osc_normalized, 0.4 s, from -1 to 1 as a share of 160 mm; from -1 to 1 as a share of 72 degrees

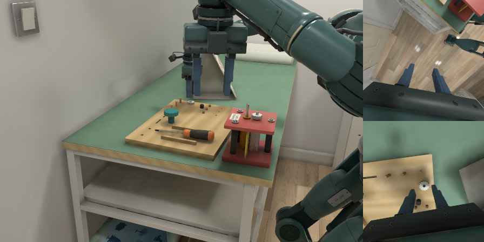R 578 -342 868, 0 0 -100, -7 -100 0, 41. L 420 343 1107, 0 -1 -100, -97 -25 0, 46. Base. Camera 351 989 1310, 18 -90 -39, -98 -20 1

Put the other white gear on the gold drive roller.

[0.000, -0.002, -0.090, 0.000, 0.000, 0.000, 0.25, 0.000, 0.000, 0.000, 0.000, 0.000, 0.000, 0.16, 0.000, 0.000, 0.000]
